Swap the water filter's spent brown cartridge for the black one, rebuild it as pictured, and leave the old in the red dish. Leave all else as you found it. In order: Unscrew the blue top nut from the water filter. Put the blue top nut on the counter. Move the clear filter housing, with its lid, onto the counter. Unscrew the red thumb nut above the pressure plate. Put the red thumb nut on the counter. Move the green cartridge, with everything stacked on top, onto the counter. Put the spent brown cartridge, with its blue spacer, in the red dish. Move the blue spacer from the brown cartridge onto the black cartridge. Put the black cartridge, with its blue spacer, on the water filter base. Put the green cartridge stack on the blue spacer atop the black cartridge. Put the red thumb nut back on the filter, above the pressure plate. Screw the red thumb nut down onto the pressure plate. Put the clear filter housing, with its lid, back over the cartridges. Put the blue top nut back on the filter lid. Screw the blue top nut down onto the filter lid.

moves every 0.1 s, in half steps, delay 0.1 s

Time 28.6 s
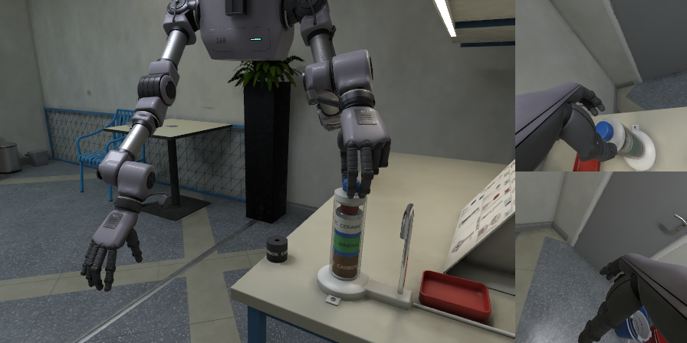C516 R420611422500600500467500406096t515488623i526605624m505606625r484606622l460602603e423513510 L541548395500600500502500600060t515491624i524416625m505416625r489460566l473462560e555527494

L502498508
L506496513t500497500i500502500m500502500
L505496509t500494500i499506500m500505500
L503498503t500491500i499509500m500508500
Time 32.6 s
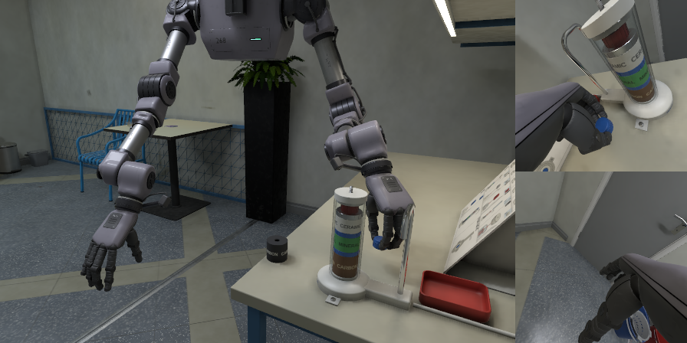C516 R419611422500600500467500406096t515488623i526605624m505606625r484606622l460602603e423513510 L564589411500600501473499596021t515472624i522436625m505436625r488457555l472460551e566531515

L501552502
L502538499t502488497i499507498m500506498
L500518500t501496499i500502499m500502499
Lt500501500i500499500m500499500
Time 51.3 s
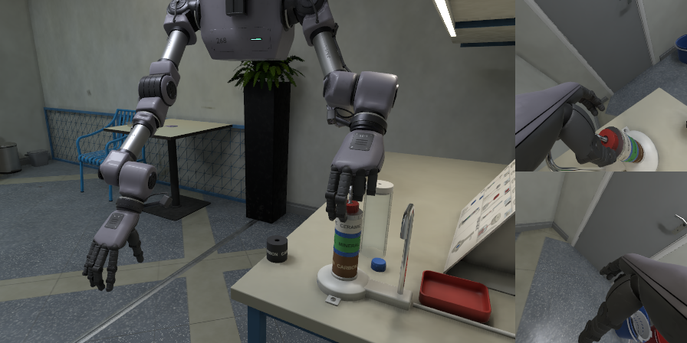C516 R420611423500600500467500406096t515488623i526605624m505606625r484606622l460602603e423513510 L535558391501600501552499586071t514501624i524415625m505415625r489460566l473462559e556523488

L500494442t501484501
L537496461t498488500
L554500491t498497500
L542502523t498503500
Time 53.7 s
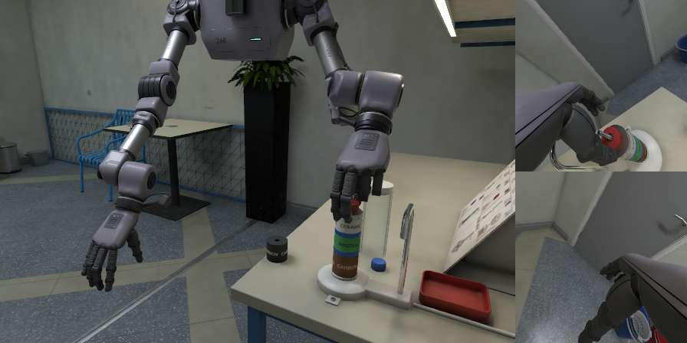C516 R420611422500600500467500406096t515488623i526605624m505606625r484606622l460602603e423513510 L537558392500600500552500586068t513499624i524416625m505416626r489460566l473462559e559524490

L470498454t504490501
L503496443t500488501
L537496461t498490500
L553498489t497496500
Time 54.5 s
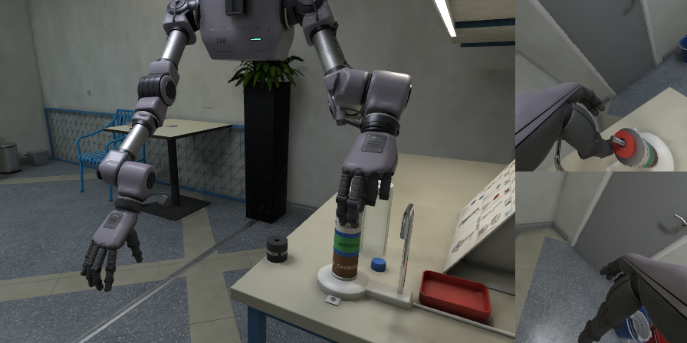C516 R420611422500600500467500406096t515488623i526605624m505606625r484606622l460602603e423513510 L541557388501600500551500586055t512486624i524416625m505416626r489460566l473462559e562522489

L446502513t506505500
L443502481t509498500
L468498453t507492501
L500496442t502489500
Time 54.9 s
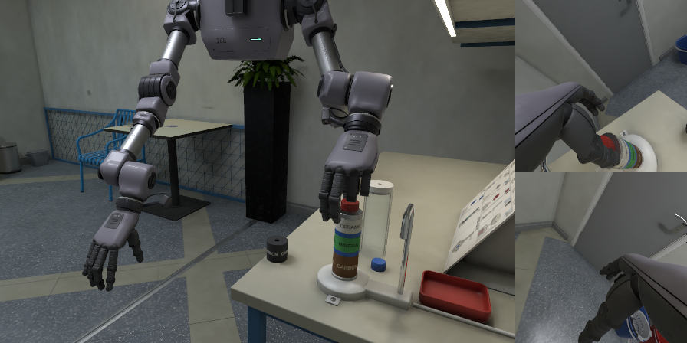C516 R419611423500600500467500406096t515488623i526605624m505606625r484606622l460602603e423513510 L532558389500600501551499586068t518499624i524415625m505416626r489460566l473462559e554522486

L535496461t498490500
L555498489t496495500
L543500521t496500500
L523502543t497503500
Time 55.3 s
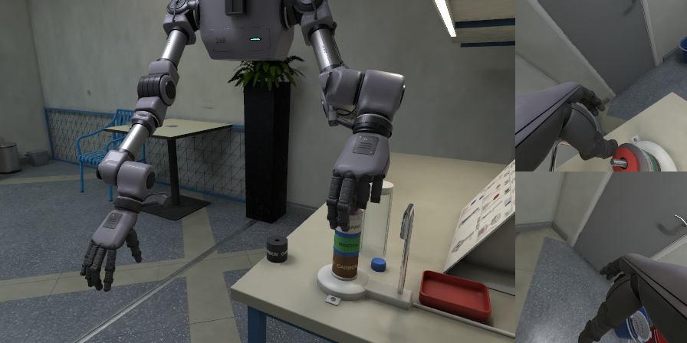C516 R420611422500600500467500406096t515488623i526605624m505606625r484606622l460602603e423513510 L539557383500600500551500586055t517486624i524416625m505416626r489460566l473462559e559519484

L491504550t498505500
L463502539t501507500
L445502511t505505501
L443502481t509499501
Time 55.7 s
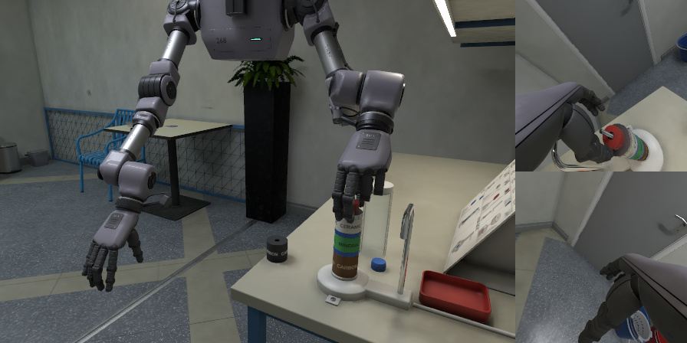C516 R420611422500600500467500406096t515488623i526605624m505606625r484606622l460602603e423512510 L538558392501600500552499586066t508497623i524416625m505416626r489460566l473462559e559523490

L466498453t508492501
L498496440t503487501
L534496459t499488500
L553498489t497495500
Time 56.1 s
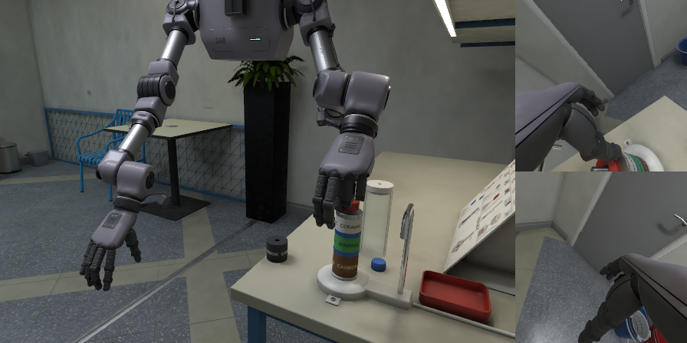C516 R419610422500600500467500406096t515488623i526605624m505606625r484606622l460602603e422513510 L533558383500600500551500586061t518491625i524415625m505416626r489460566l473462559e554520482

L543500521t497499500
L523500545t497503500
L502502558
L487502558t501503500
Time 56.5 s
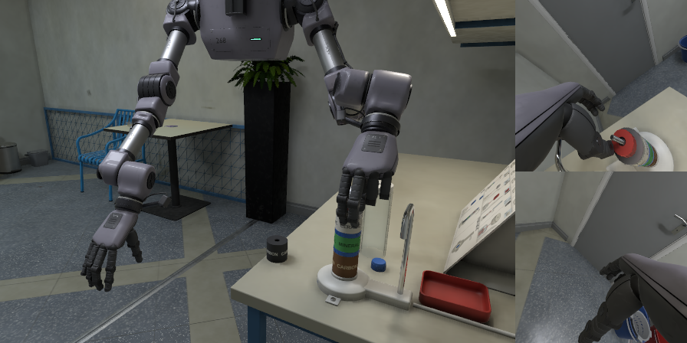C516 R420611422500600500467500406096t515488623i526605624m505606625r484606622l460602603e423512510 L542557389500600500551500586059t513489624i524416625m505416626r489460566l473462559e563522490

L486502537t502501500
L495500512
hold
hold
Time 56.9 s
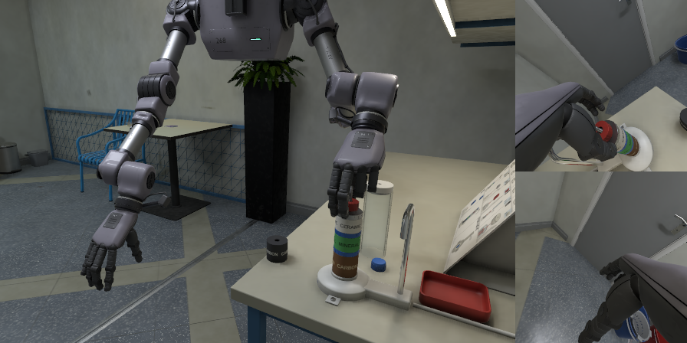C516 R420611422500600500467500406096t515488623i526605624m505606625r484606622l460602603e423513510 L539558395500600500551500586060t515491624i524416625m505416626r489460566l473462559e565524494

L508498506
L513496509t500498500i500502500m500502500
L510496507t500495500i499505500m500506500
Lt500491500i499509500m500509500
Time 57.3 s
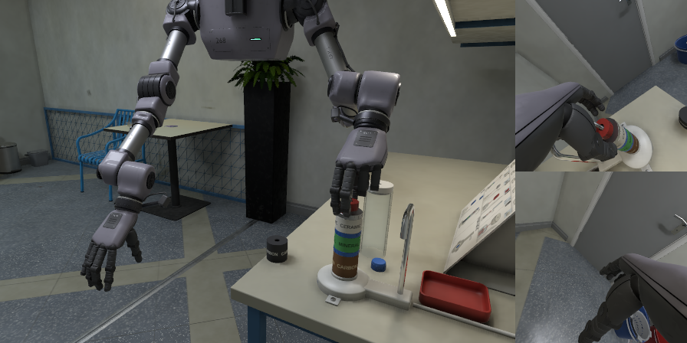C516 R420611422500600500467500406096t515488623i526605624m505606625r484606622l460602603e423513510 L541557397500600500551500586059t515491624i524416625m505416626r489460566l473462559e567524495

Lt500489500i499511500m500511500
Lt500489500i499511500m500511500
Lt500490500i499511500m500511500
Lt500490500i499511500m500511500
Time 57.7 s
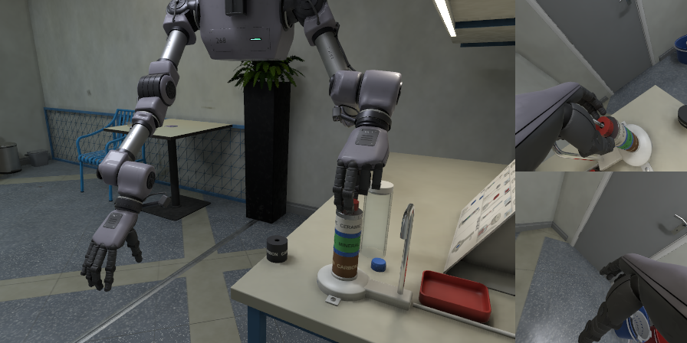C516 R420611422500600500467500406096t515488623i526605624m505606625r484606622l460602603e423513510 L541557397500600500551500586035t515479625i523429625m505429626r489460566l473462559e567524495

Lt500490500i499510500m500506500
Lt500500499i500501500m500502499
Lt501493498i500502499m500504498r500500499l500500499
L500502500t501487496i500505498m500507497r500500497l500500497
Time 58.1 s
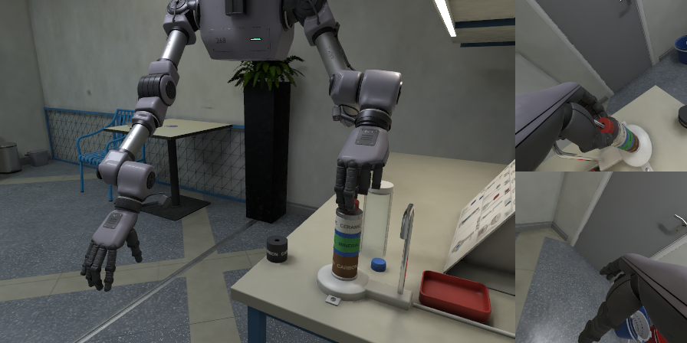C516 R420611422500600500467500406096t515488623i526605624m505606625r484606622l460602603e423513510 L541557397500600500551500586026t515475625i522434626m505434626r489460566l473462559e567524495

Lt502483495i499508497m500509496
Lr500500497
L500496500t501483495i499510497m500510496r500500497l500500498
L500492500m500509497l500500498
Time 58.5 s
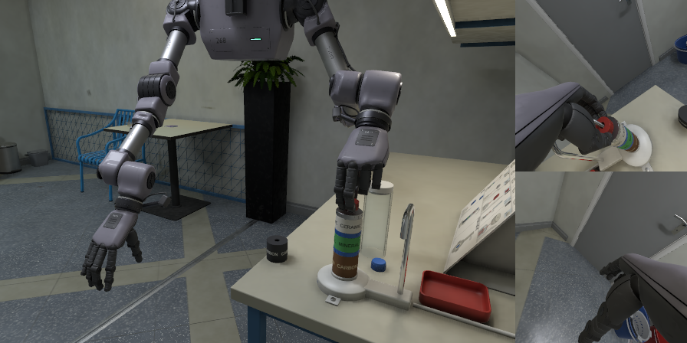C516 R420611422500600500467500406096t515488623i526605624m505606625r484606622l460602603e423513510 L541557397500600500551500586024t515474624i522434625m505435625r489460563l473462557e567524495

L500490500i499509498r500500497l500500498
L500490500r500499497l500500498
L500492500
Lt502483496r500499498l500499498
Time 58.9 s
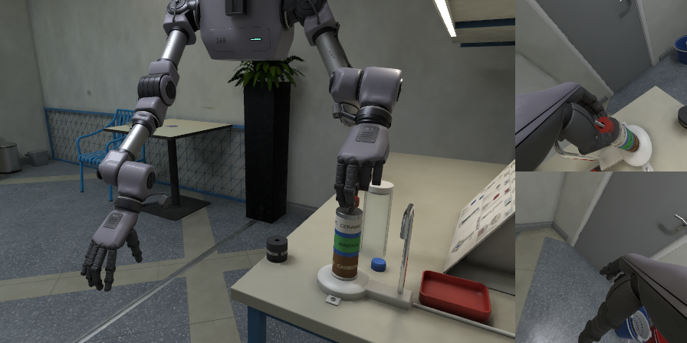C516 R420611422500600500467500406096t515488623i526605624m505606625r484606622l460602603e423513510 L541555397500600500551500586024t515474624i522435625m505435626r488459559l473462554e568523495

hold
Lr500499498l500499498
L500496500
L500474500
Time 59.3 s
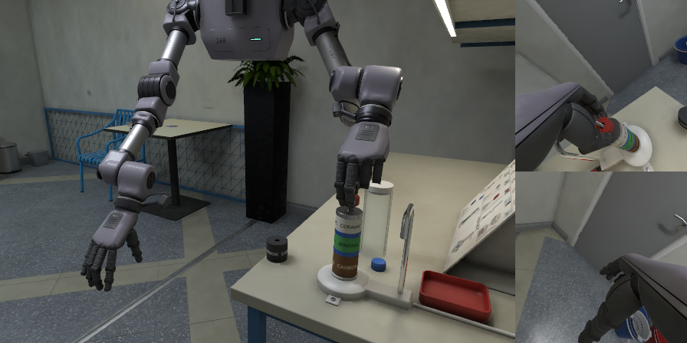C516 R420611422500600500467500406096t515488623i526605624m505606625r484606622l460602603e423513510 L541555397500600500551500586024t515474624i522435625m505435626r488458557l473461552e568523495

L500450500r500499499l500499499
L501438502
L500442506
L496454522
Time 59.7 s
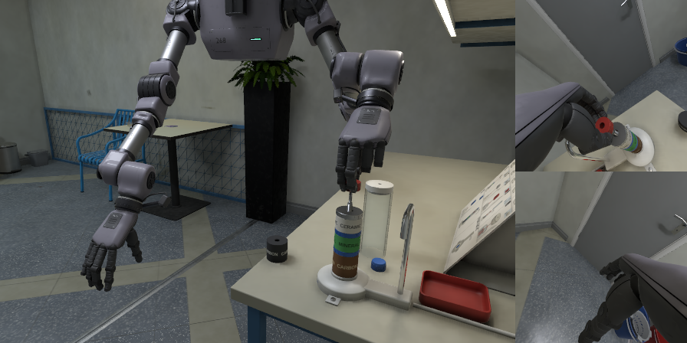C516 R420611422500600500467500406096t515488623i526605624m505606625r484606622l460602603e423513510 L541544397500600500551500586024t515474624i522435625m505435626r488457555l472460551e571520492

L492478540500498500500
L489510557500496500500
L489542570502492499500
L489568570502490501500
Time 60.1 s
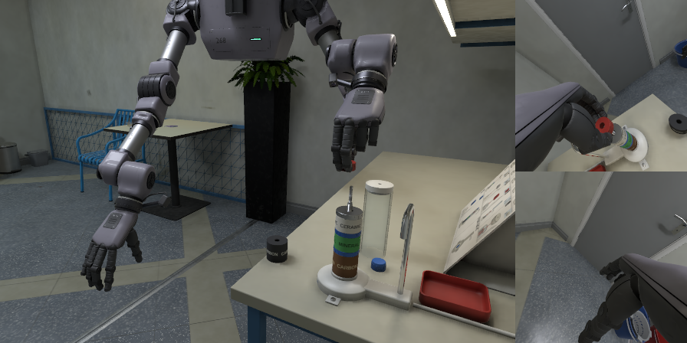C516 R420611422500600500467500406096t515488623i526605624m505606625r484606622l460602603e422512510 L540542407501600500549500587024t515474624i522435625m505435626r488457555l472460551e575523502

L487584564501490502500
L490592559500490500500
L492594552500488500500
L492598546500488500500
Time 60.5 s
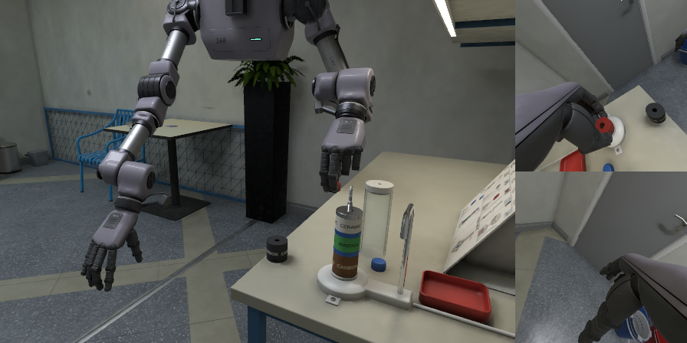C516 R420611422500600500467500406096t515488623i526605624m505606625r484606622l460602603e423513510 L537560420500600500542500591024t515474624i522435625m505435626r488457555l472460551e570531520

L493598541500490500500
L494600537500490500500
L495600533500492500500
L495592526500494500500
